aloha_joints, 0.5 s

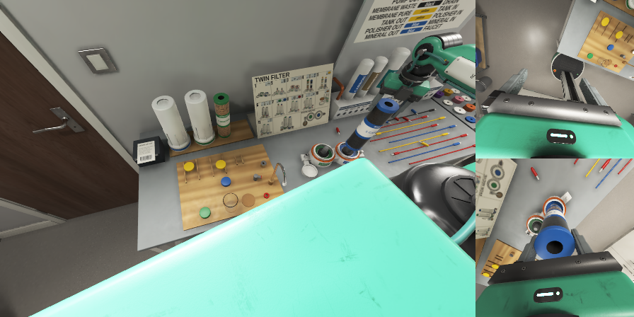R joints 92 106 -95 96 -91 87 43, 344 -722 298, -1 0 -100, -79 -61 1, 67. L joints -10 129 33 123 132 -84 46, 403 297 549, 0 0 -100, 0 -100 0, 110. Torso joints 831. Base. Head -25 57. Camera 117 -32 749, 49 -23 -84, -43 -90 0
[-0.179, 2.251, 0.584, 2.146, 2.308, -1.462, 0.802, 1.00, 1.606, 1.845, -1.655, 1.683, -1.590, 1.525, 0.749, 0.61, 0.831, 0.000, 0.000, 0.000, -0.444, 0.989]

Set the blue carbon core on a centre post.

[-0.178, 2.250, 0.583, 2.147, 2.307, -1.463, 0.802, 1.00, 1.592, 1.835, -1.674, 1.670, -1.589, 1.492, 0.746, 0.52, 0.831, 0.000, 0.000, 0.000, -0.443, 0.988]
